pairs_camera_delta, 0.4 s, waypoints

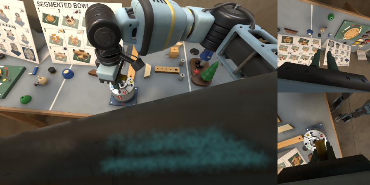R -77 -33 443, 0 51 86, -20 84 -50, 18. L -477 -98 319, -14 -7 99, -98 -14 -14, 21. Base. Head -15 60. Camera 543, 0 -50 -87

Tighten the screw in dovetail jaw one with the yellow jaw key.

R: position x=-1 y=+0 z=+0 rotation rx=+0.6 ry=+26.0 rz=+44.0 grip=-18 | L: position x=+0 y=+0 z=+0 | base forward=+0 left=+0 turn_left=+0.0
